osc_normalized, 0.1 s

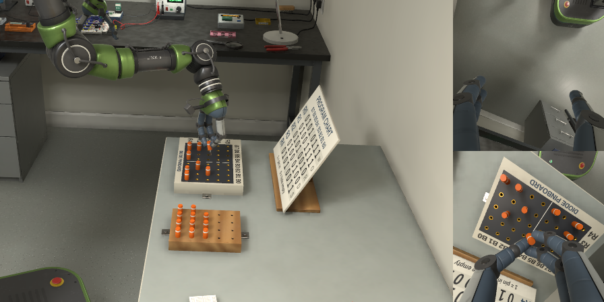R 545 -273 102, 0 -1 -100, -21 98 -1, 0, tips 0 -6 143, 12 13 146, -12 0 142. L 442 594 138, 0 0 -100, -100 0 0, 126, tips 0 75 145, 12 -74 147, -12 -74 147. Base. Camera -85 -1659 895, 39 79 -47, 91 -41 5

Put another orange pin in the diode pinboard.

[0.008, 0.021, -0.037, 0.000, 0.000, 0.000, 1.00, 0.000, 0.000, 0.000, 0.000, 0.000, 0.000, 0.000, 0.000, 0.000, 0.000, 0.000, 0.000, 0.000, 0.000, 0.000, -1.00, 0.000, 0.000, 0.000, 0.000, 0.000, 0.000, 0.000, 0.000, 0.000, 0.000, 0.000, 0.000]
